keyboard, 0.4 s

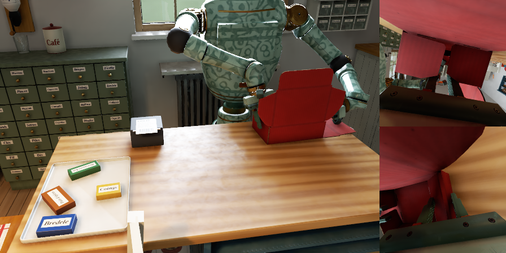R 283 535 1066, 28 93 -23, -95 23 -20, 40. L 464 523 1112, -96 21 -19, 19 -2 -98, 24. Base. Camera 593, -1 45 89, 100 2 0

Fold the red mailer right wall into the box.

R> a8 f14 s7 k16 e2 j7 x18
